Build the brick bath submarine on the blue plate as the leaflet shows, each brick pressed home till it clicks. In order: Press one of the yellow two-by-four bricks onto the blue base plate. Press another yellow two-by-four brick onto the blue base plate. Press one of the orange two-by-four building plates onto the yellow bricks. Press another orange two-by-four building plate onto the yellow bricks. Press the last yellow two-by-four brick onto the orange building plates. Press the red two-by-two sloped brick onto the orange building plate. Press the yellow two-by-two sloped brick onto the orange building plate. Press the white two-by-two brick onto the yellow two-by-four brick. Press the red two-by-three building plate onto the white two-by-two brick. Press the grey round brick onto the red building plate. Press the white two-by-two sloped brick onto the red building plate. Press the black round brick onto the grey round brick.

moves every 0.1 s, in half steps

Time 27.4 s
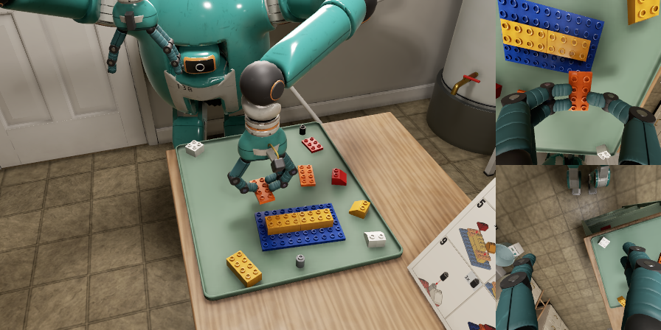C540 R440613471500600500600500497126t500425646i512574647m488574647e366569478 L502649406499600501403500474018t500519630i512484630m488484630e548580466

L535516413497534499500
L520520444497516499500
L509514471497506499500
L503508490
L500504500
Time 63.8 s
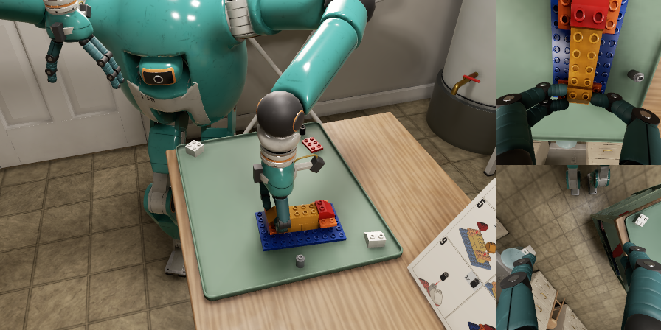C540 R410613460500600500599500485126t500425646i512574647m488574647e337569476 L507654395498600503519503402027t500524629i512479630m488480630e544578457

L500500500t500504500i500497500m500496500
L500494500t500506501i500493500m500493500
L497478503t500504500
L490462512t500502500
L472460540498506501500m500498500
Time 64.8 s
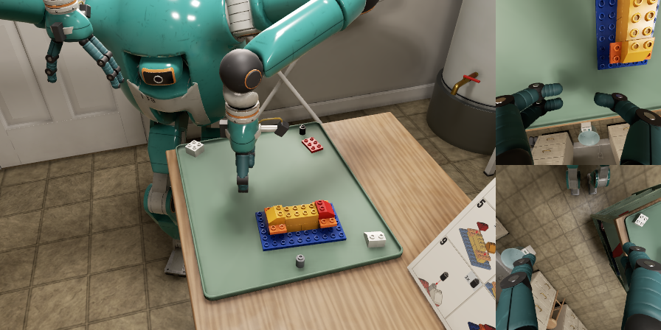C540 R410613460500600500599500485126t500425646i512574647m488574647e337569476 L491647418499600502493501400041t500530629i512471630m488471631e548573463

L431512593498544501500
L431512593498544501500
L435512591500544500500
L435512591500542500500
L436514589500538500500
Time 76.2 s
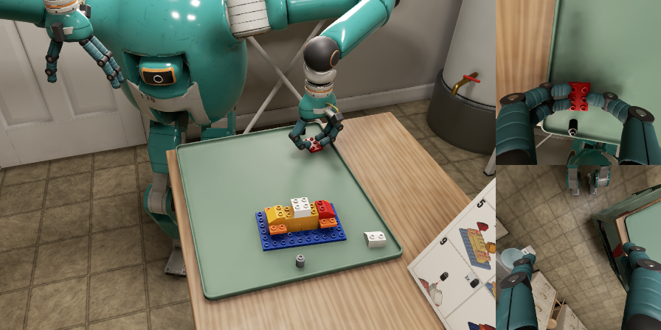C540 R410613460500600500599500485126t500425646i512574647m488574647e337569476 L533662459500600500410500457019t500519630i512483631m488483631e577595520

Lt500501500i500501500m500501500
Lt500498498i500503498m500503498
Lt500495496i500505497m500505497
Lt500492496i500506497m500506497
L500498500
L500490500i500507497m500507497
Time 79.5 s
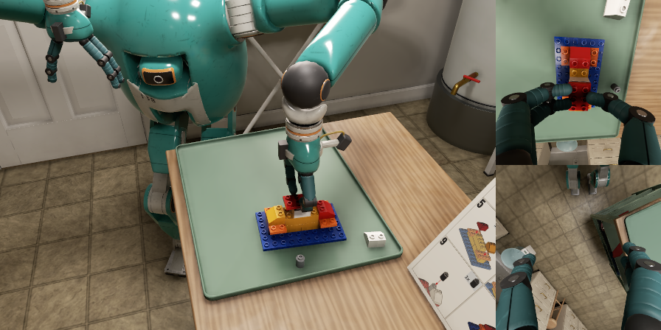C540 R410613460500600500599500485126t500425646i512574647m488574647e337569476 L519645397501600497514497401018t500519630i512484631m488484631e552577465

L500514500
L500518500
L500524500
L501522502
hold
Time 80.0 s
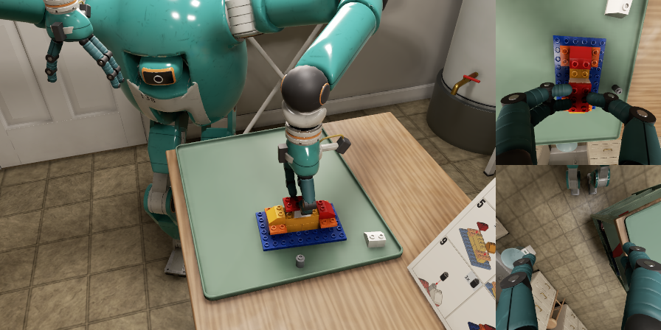C540 R410613460500600500599500485126t500425646i512574647m488574647e337569476 L519647397501600496514496401018t500520629i512484630m488484630e552577465

L500518500i500506499m500506499
hold
Lt500491496i500506498m500507498
hold
Lt500493497i500505498m500505498
L500512500t500498499i500502500m500502500
L500506500t500501500i500499500m500499500
L500502500t500502500i500498500m500498500
L500498500t500504500i500496500m500496500
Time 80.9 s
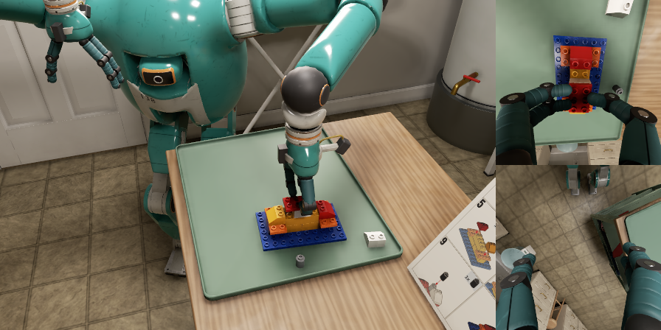C540 R410613460500600500599500485126t500425646i512574647m488574647e337569476 L519647397501600497514497401020t500520629i512484629m488484629e552578465

L500496500i500496501m500496501
L501492497i500496501m500496501
L500482489500502500500t500500501
L498470477500510500500
L496466455502534499500t500499500
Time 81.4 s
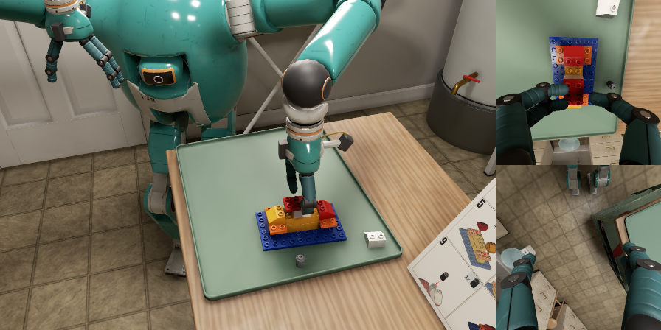C540 R410613460500600500599500485126t500425646i512574647m488574647e337569476 L519642394501600497508497400027t500523630i512479630m488479630e551577463

L495472434502560499500
L493496422502576499500
L493522422504580499500i500499500
L497550439504576499500
L498566460502568499500
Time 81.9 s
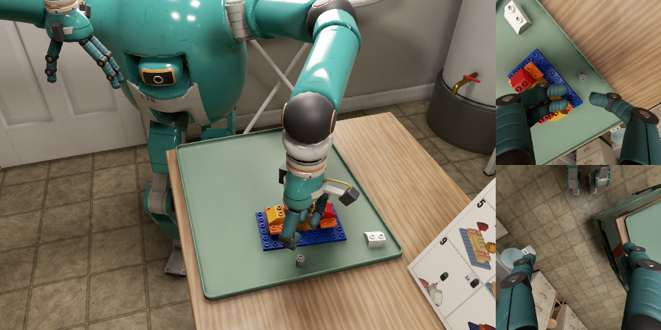C540 R410613460500600500599500485126t500425646i512574647m488574647e337569476 L517647375500600500443500418027t500523629i512478630m488479630e535583449

L501560478500542500500
L499546492498516501500e494516494
L499528498
L500514500
hold
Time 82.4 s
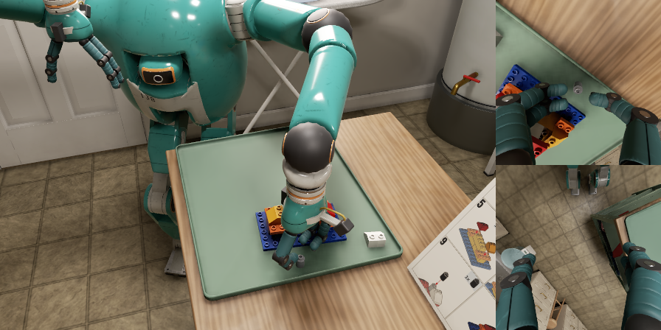C540 R410613460500600500599500485126t500425646i512574647m488574647e337569476 L517656374500600500433500426027t500523629i512478630m488479630e533588446

L500502500
hold
hold
L500504500502530499500t500495500i500505500m500504500
L498508501503554501500
L498512501501540502500t500500501i500500501m500500501
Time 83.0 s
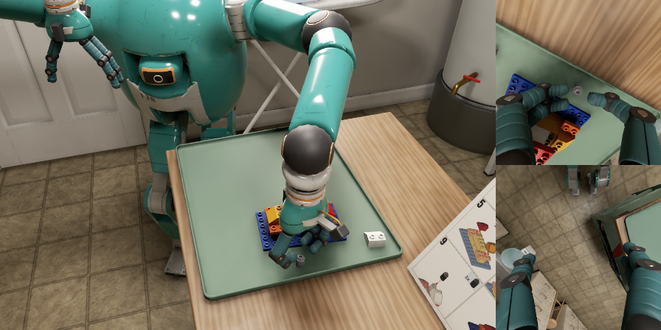C540 R410613460500600500599500485126t500425646i512574647m488574647e337569476 L517657374500600500420500441021t500520629i512481630m488481630e533589446

L500514500t500497499i500502499m500502499
L500518500500502500500t500499500i500502500m500501500
L498522501t500498499i500503499m500503499
L500518500t500500501i500501501m500501501
L500512500t500498499i500502500m500502500
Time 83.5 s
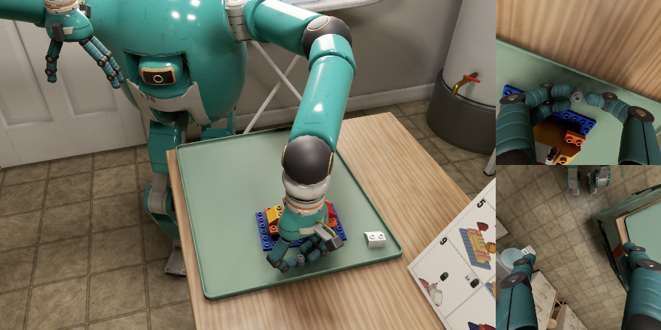C540 R410613460500600500599500485126t500425646i512574647m488574647e337569476 L516661374499600500416500446018t500518629i512483630m488483630e533592446

Lt500500501i500500501m500500501
L500502500
Li500499500
hold
Lt500496500i500505500m500504500
Lt500495500i500505500m500505500
L500502500t500495500i500505500m500505500
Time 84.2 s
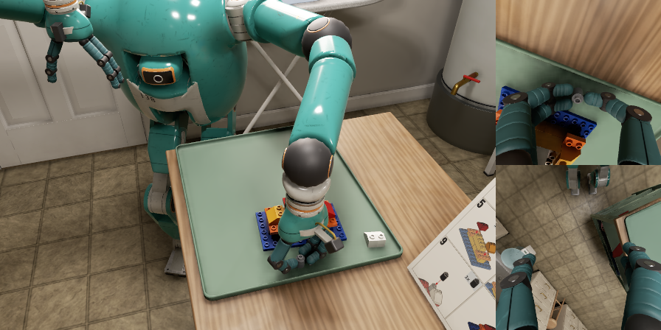C540 R410613460500600500599500485126t500425646i512574647m488574647e337569476 L517662374499600500416500446012t500515630i512486631m488486631e533592446

L500500500t500496500i500505500m500505500
Lt500501500i500505500m500505500
L500498500i500505499m500500499
L500496500t500498497i500501498m500502498
L500488500t500494496i500501498m500503498
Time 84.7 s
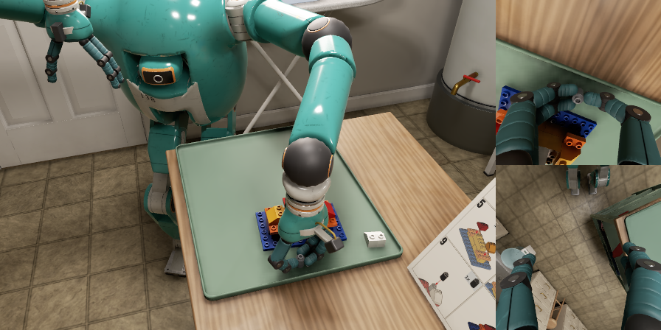C540 R410613460500600500599500485126t500425646i512574647m488574647e337569476 L517662374499600500416500446008t500515630i512491631m488489631e533592446

L500478500
L499462503
L501446510500502500500i500503499m500504498
L503424533501518496500t500496499
L508410557501536491500
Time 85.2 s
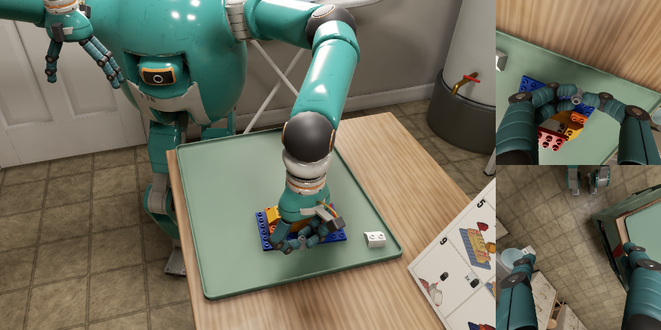C540 R410613460500600500599500485126t500425646i512574647m488574647e337569476 L517649377501600500413501450006t500513629i512490630m488489631e536585449

L510428586504548488500e558446560
L510458600504552488500t500495497i500504498m500505497
L509492584506538492500
L507512555505522496500t500494497i500505498m500506497
L502518525
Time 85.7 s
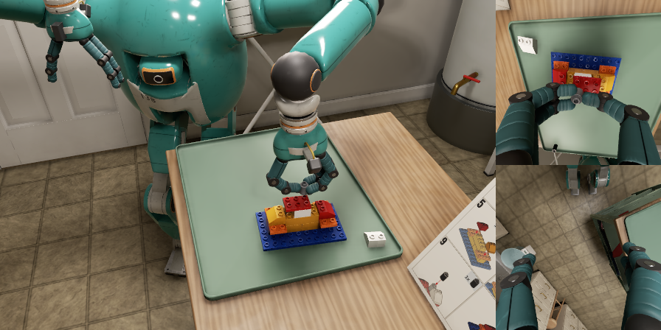C540 R410613460500600500599500485126t500425646i512574647m488574647e337569476 L520640398510600501402510485006t500513629i512490630m488489631e550578463

L500510506
L500506500500500500500
Lt500495498i500504498m500505498
Lt500496498i500503498m500504498
L500502500
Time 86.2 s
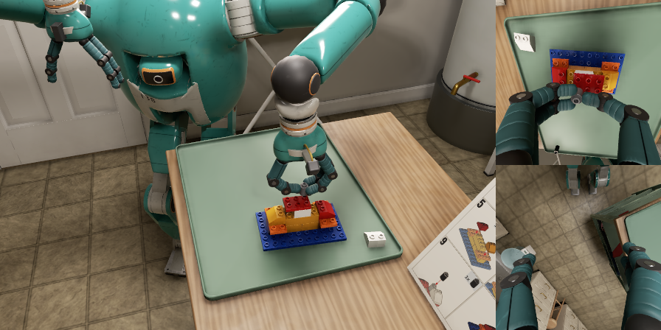C540 R410613460500600500599500485126t500425646i512574647m488574647e337569476 L520642399510600501402510486006t500513629i512490631m488489631e551578463

hold
hold
hold
L502506499
L504512501501500502500
L503512501
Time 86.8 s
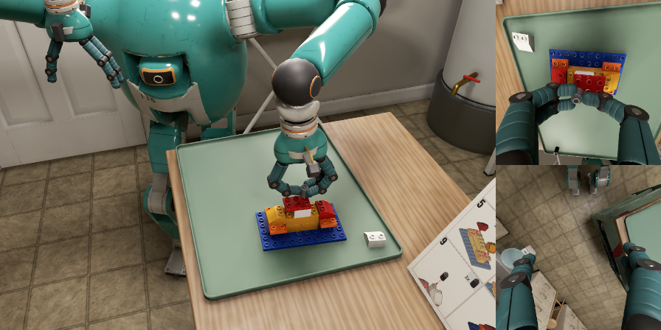C540 R410613460500600500599500485126t500425646i512574647m488574647e337569476 L520643399509600501401509486006t500513629i512490631m488489631e551579463

L500508500
L500506500
hold
L500504500i500504498m500505497
Lt500495498m500506497
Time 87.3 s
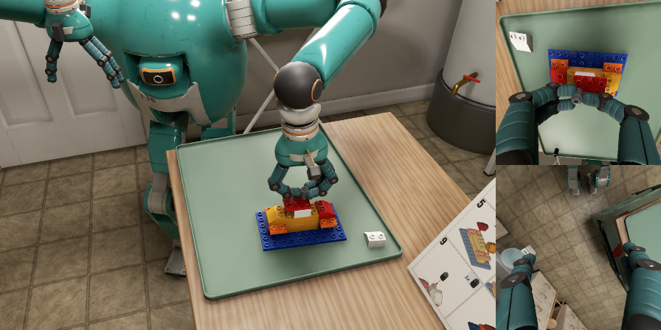C540 R410613460500600500599500485126t500425646i512574647m488574647e337569476 L520644399509600501401509485006t500513629i512490630m488489631e551579463

Lt500495497i500505498
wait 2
L500506500
L500508500
L500510500
L500510500
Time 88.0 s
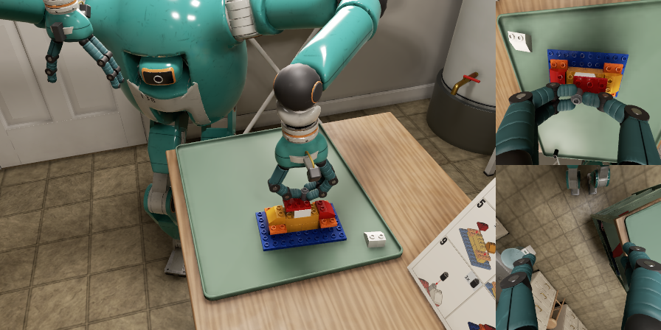C540 R410613460500600500599500485126t500425646i512574647m488574647e337569476 L520645399509600501401509485006t500513629i512490630m488489630e552579463

L500510500
hold
L500510500
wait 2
L500506500t500497499i500502499m500503499
L500504500t500500501i500501500m500501500
L500502500t500502500i500499500m500499500
L500500500t500503500i500497500m500497500
Lt500504500i500496500m500496500
L502496499t500508500i500490500m500491500
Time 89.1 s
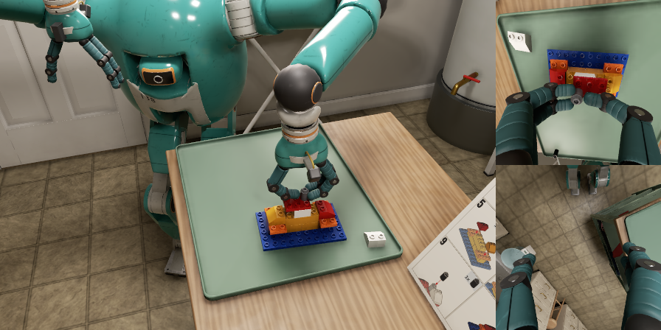C540 R410613460500600500599500485126t500425646i512574647m488574647e337569476 L520645399509600502401509486013t500516629i512487630m488486630e552580463

L509488490t500514501i500482500m500484500
L521480475i500485500m500487500
L541484454501504502500i500491500
L562494437500506506500
L583512447499508509500
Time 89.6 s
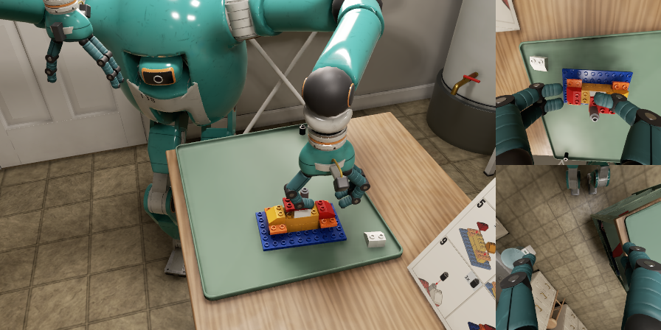C540 R410613460500600500599500485126t500425646i512574647m488574647e337569476 L531642388505600502401506489040t500530630i512472630m488472630e549581460

L594530466498510507500e503520497
L594542490496508508500
L583546506498506507500
L561542510499504503500
L534536507498502501500
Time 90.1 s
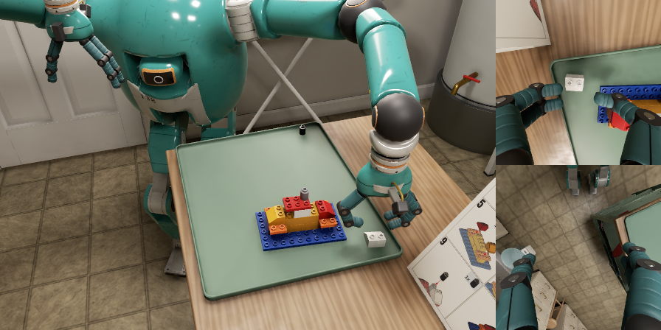C540 R410613460500600500599500485126t500425646i512574647m488574647e337569476 L551652386500600500400500494041t500530630i512472630m488472630e552587461

L514522503
L504512501
L500506500
hold
hold
hold
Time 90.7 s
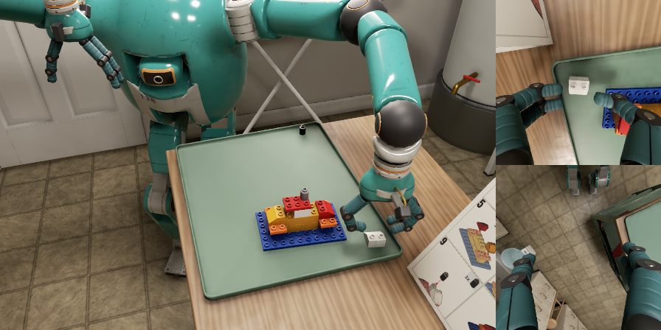C540 R410613460500600500599500485126t500425646i512574647m488574647e337569476 L553656387500600500400500495041t500530630i512472630m488472630e553588461

L499514498500502500500
L499528498
L499530498
L499520498
L500510500
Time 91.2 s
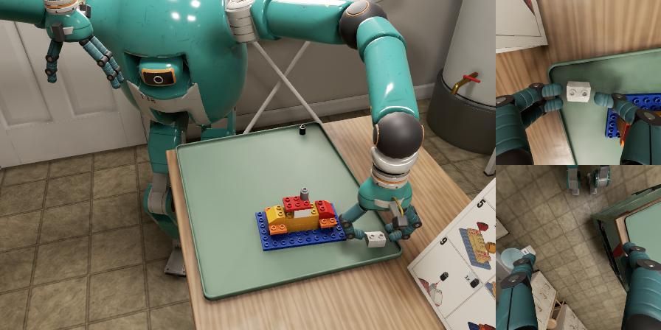C540 R410613460500600500599500485126t500425646i512574647m488574647e337569476 L553661386500600500400500495041t500530630i512472630m488472630e553590460

hold
L500500500
hold
Lt500493499i500504500m500504500
L500502500t500485499i500512500m500512500
Lt500487500m500512500
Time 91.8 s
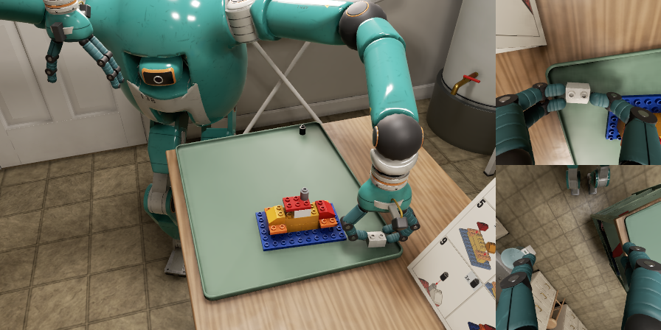C540 R410613460500600500599500485126t500425646i512574647m488574647e337569476 L553662386500600500400500495027t500521630i512477631m488478631e553590460

Li500511500m500511500
L500500500t500500497i500503497m500503497
L500500500t500494494i500508495m500508495
L498498501t500488491i500511493m500511493
L500488500t500488493m500510495
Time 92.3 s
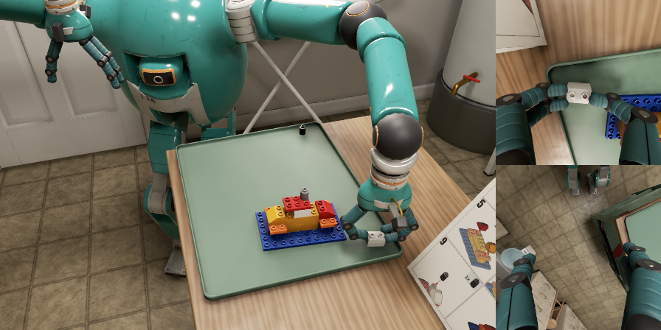C540 R410613460500600500599500485126t500425646i512574647m488574647e337569476 L552661386500600500400500495026t500522629i512479630m488479631e553590460

L498480501t500485493i500513495m500513494
L486472503500492500500
L470466506500480500500
L458454509500454500500
L449446512500430500500e496466508
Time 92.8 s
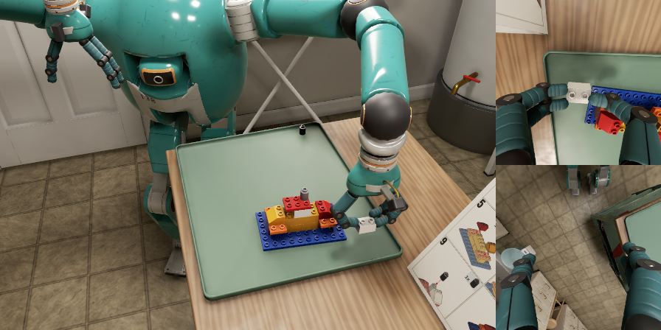C540 R410613460500600500599500485126t500425646i512574647m488574647e337569476 L547653388500600500402500478026t500522629i512479630m488479631e554586462

L445444513500418500500
L441444513500412500500
L439448513500410500500
L435450515500408500500
L433456515501410502500
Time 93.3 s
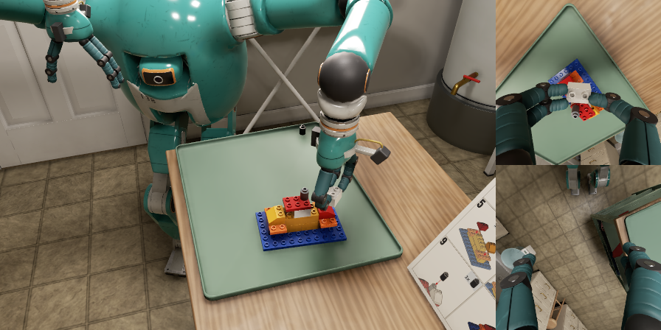C540 R410613460500600500599500485126t500425646i512574647m488574647e337569476 L529637392501600499456500410026t500522629i512479630m488479631e552579464

L429464515501412502500e484474497
L429490515500418500500e483478493
L433514515500428500500e484486491
L457534511501456502500e493502492
L482538504501482502500
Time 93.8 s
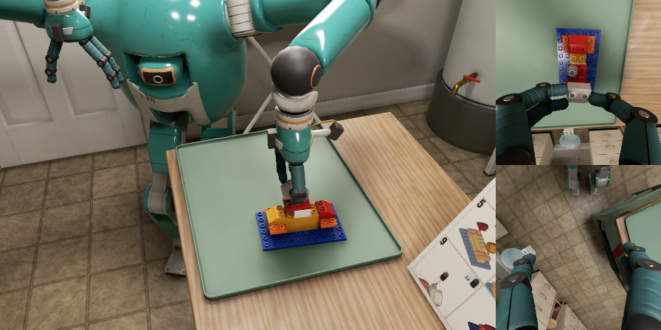C540 R410614460500600500599500485126t500425646i512574647m488574647e337569476 L514638396500600500514500401025t500522629i512479630m488479631e548575462

L498528501
L500514500
hold
L500502500
L500502500
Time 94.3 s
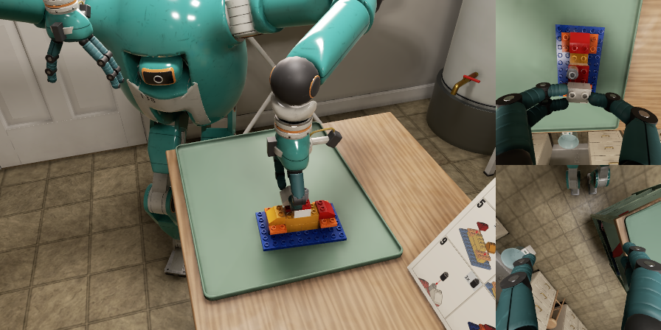C540 R410613460500600500599500485126t500425646i512574647m488574647e337569476 L514641396500600500514500401025t500522629i512479630m488479631e549576462

hold
hold
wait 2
L507506502501498502500
L511510502501494504500
L510512503
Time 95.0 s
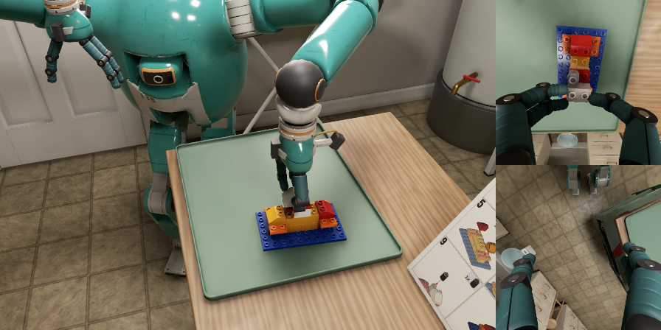C540 R410613460500600500599500485126t500425646i512574647m488574647e337569476 L515643396498600500517501401025t500522629i512479630m488479631e549577462

L503510501
L500510500
L500512500
L500518500
L500522500
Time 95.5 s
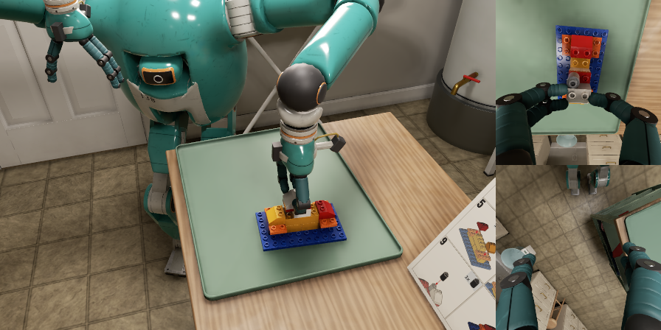C540 R410613460500600500599500485126t500425646i512574647m488574647e337569476 L515644396498600500517500401026t500522629i512479630m488479630e550577462

L500518500
L500518500
hold
L500518500
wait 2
L500512500t500493497i500507498m500507498
L500508500t500499500i500501500m500501500
L500504500t500501500i500499500m500499500
L500502500t500503500i500497500m500497500
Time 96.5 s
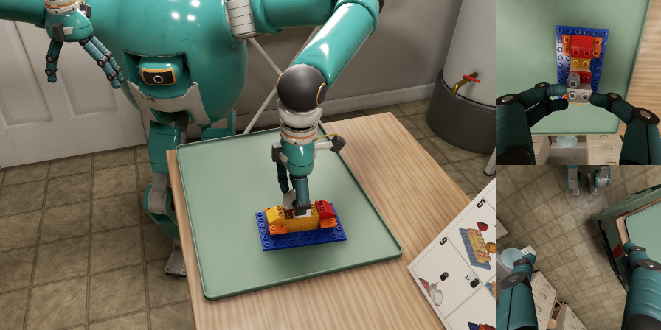C540 R410613460500600500599500485126t500425646i512574647m488574647e337569476 L515644396498600500517501401027t500523629i512478630m488479630e550578462

L500500500t500504501i500497500m500495500
L500494500t500506501i500494500m500493500
L500480500
L500464500
L499460498t500501500m500499501
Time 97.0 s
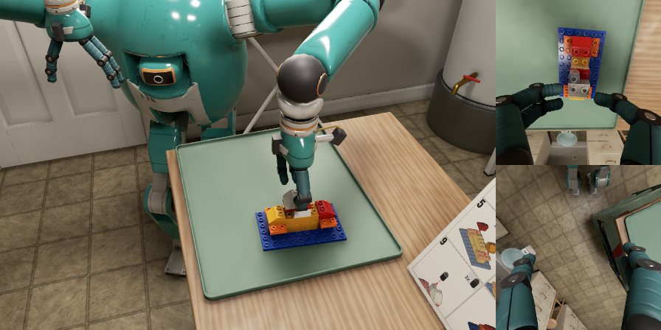C540 R410613460500600500599500485126t500425646i512574647m488574647e337569476 L515639396498600500517501401041t500530629i512472630m488472630e550577463

L500464500
L500478500
hold
Li500500501
hold
B499500500
B492495504
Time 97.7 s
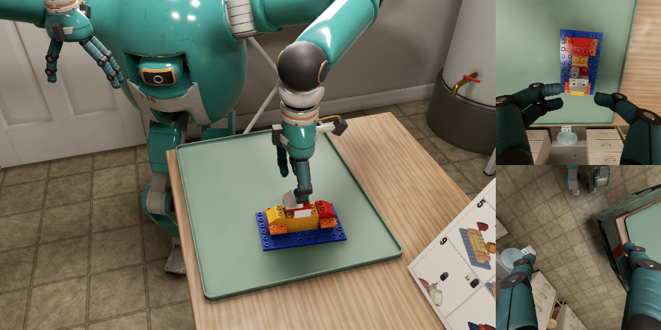C540 R410613460500600500599500485126t500425646i512574647m488574647e337569476 L515635396498600500517501401041t500530629i512471631m488472631e550575463

B480487510
B469479515
B466477516
B471481513
B484490507
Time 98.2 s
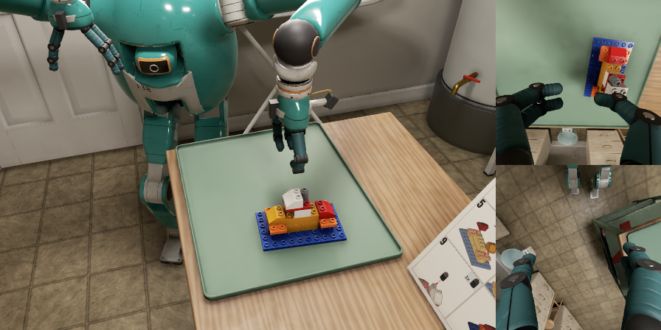C540 R406613475500600499599500490126t500425646i512574647m488574647e333569487 L514635416499600500521500402041t500530629i512471631m488472631e546575484

hold
hold
hold
hold
hold
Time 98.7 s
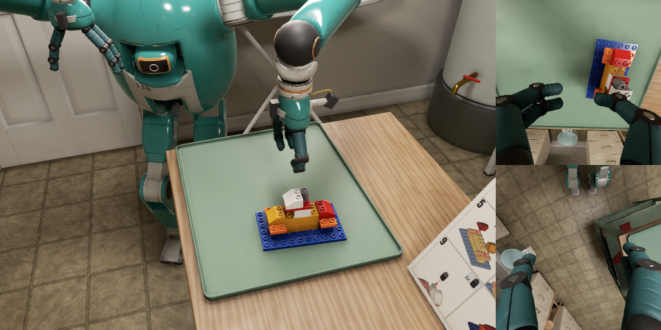C540 R406613475500600500599500490126t500425646i512574647m488574647e333569487 L515636416498600500522501402041t500530629i512471631m488472631e546575485

hold
hold
L506506521t500495500i500505500m500505500
L509512548500502500500
L516520575500506500500t500495500i500505500m500505500
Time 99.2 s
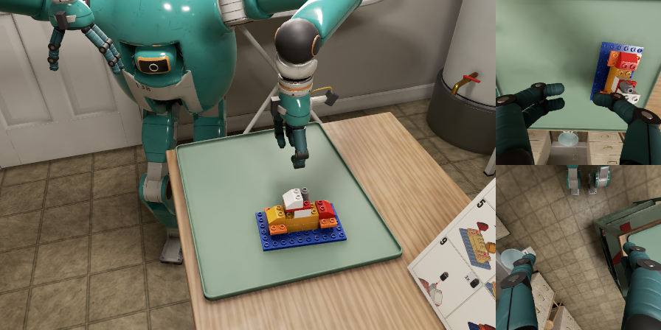C540 R406613475500600500600500490126t500425646i512574647m488574647e333569488 L516637421499600500521501402035t500526629i512475631m488475631e549576489

L520526597500508500500i500504500m500504500
L523530606500510500500t500498500
L523532613500512500500t500498500
L524532615502512499500t500500499i500502499m500502499
L524532615501510497500t500497498i500504498m500504498
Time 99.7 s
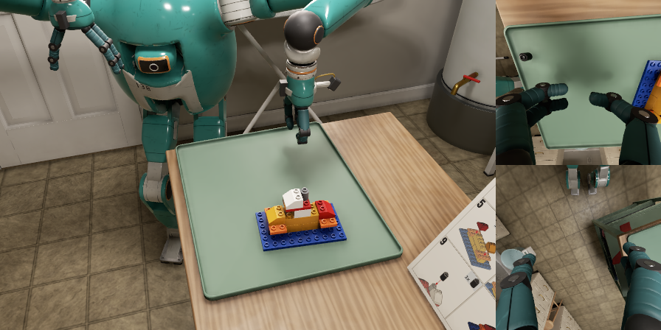C540 R406613475500600500600500490126t500425646i512574647m488574647e333569488 L522645450499600500512500401027t500523629i512479631m488479631e564583512

L523534611501510497500t500500499i500501500m500501500
L522534603502510499500t500499501m500499501e524540598
L517532577i500498501m500498501e514534574
L509528548e506522547
L504520522
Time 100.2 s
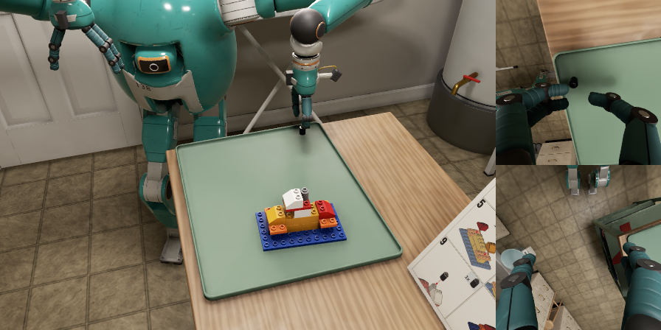C540 R406613475500600500600500490126t500425646i512574647m488574647e333569488 L527654473500600500506500400026t500522629i512479631m488479631e570591534

L502512506
hold
L499502498
hold
hold
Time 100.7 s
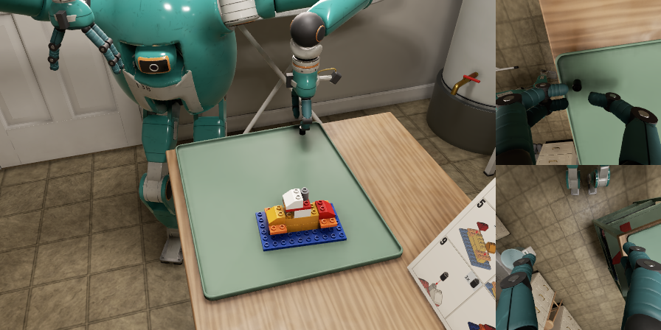C540 R406613475500600500600500490126t500425646i512574647m488574647e333569488 L527655474500600500506500400026t500522630i512479631m488479631e570591535

hold
L503510501t500498500i500501500m500501500
L505520502t500494497i500505498m500505498
L503522501t500498499i500501499m500501499
L500520500t500494497i500505498m500505498
